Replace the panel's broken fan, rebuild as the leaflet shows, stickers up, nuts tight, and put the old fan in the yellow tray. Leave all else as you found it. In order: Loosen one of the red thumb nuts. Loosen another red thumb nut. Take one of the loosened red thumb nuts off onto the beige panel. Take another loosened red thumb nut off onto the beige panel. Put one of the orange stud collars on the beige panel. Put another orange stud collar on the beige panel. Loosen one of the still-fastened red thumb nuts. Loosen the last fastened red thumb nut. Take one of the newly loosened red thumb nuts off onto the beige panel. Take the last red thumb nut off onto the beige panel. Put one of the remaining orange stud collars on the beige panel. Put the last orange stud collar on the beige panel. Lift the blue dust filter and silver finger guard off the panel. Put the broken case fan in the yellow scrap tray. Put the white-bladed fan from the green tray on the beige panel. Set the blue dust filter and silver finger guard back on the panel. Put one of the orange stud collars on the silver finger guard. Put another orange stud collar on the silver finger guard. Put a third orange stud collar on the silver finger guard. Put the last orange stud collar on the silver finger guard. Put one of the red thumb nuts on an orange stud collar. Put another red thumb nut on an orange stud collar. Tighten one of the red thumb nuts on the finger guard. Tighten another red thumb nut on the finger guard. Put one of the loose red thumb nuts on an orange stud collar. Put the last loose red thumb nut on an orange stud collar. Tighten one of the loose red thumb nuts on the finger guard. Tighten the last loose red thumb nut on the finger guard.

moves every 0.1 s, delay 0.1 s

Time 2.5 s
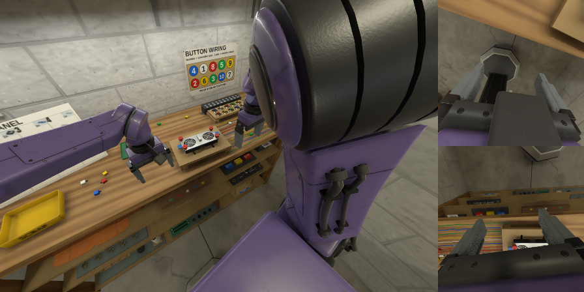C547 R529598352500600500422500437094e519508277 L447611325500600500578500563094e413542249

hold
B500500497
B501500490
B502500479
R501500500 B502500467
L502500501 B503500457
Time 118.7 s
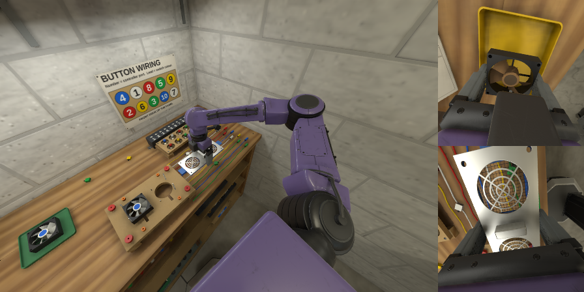C547 R482632358500600500573500432087e564562344 L315642175500600500583500444079e395586150

L505521502
L503528501
L501527500
L500521499
L500513500
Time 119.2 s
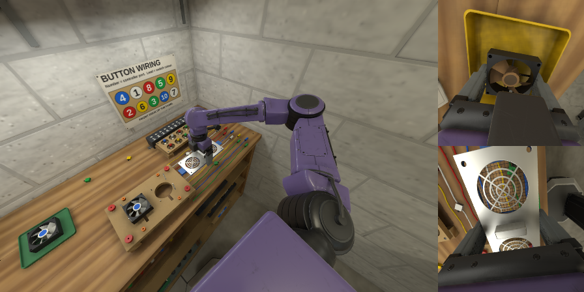C547 R482632358500600500573500432087e564562344 L317653175500600500583500444079e396588150

L500507500
L500503500
L500501500
hold
hold
L500500500500499500515
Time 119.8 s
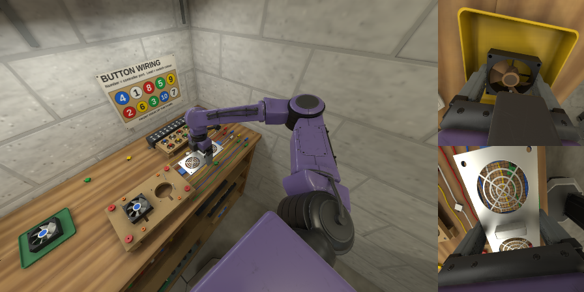C547 R482632358500600500573500432087e564562344 L316655175500600500583500444079e396588150

hold
hold
hold
L500492500
L500479500
L501467500
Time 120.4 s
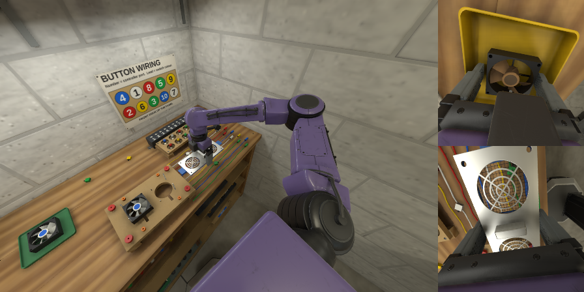C547 R482632358500600500573500432087e564562344 L317654175500600500583500445094e396588150

L501461500
L502463504500498500500
L503468513500494500500
L507478528500488499500
L511488544499483499500
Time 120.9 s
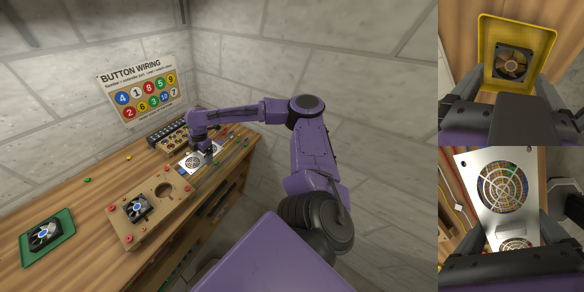C547 R482632358500600500573500432087e564562344 L317638178499600500586501448094e396586149

L514495557500480499500
L516499562500479500500
L516499563500478500500
L517500563500478500500
L516500563501478500500
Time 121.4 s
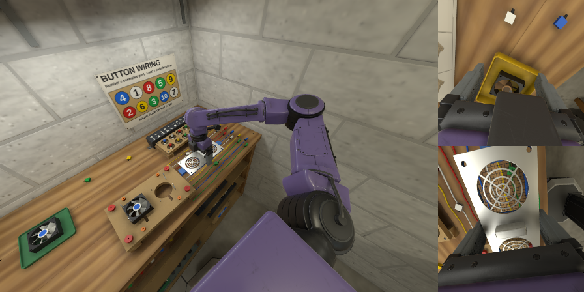C547 R482632358500600500573500432087e564562344 L324636204500600499597500478094e391578155

L516500564501479500500
L516500564501479500500
L516500564501478500500
L516500563501478500500
L516499563501478500500
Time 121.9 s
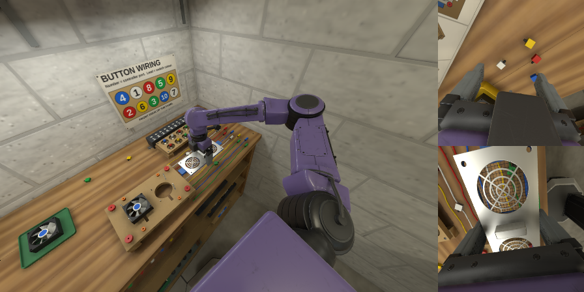C547 R482632358500600500573500432087e564562344 L330636229500600499600500508094e384569167

L516499563501479500500
L516499564501479500500
L515499564501478500500
L515500564501478500500
L515501564501478500500
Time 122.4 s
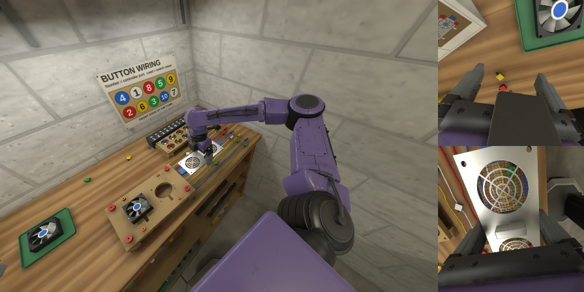C547 R482632358500600500573500432087e564562344 L338636257500600499591500541094e380558189

L516504563501479500500
L514508556501481501500
L510513543501484501500
L506513527501489501500
L502510515501493500500
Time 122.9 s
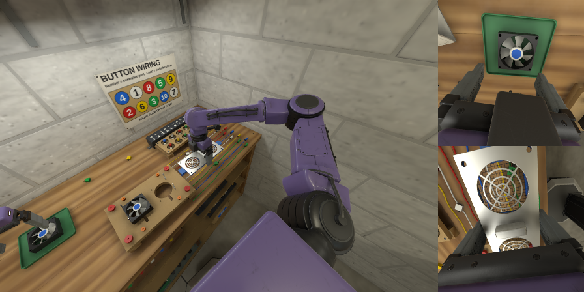C547 R482632358500600500573500432087e564562343 L345640284500600499573501568094e383557216

L500505507
hold
L500500501501500501500
hold
hold
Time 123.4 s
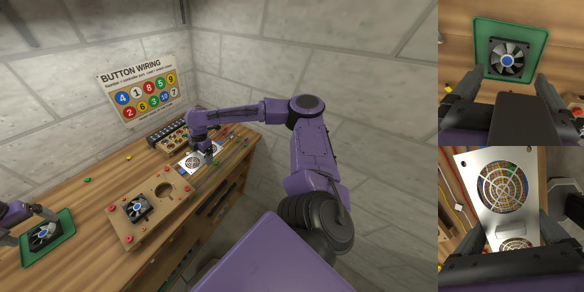C547 R482632358500600500573500432087e564562344 L345642287500600500570500571094e383558218

hold
hold
hold
L500499499
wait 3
L493505499500499500500e498508502
L488511499500498500500e498513506
L488522499e498518507
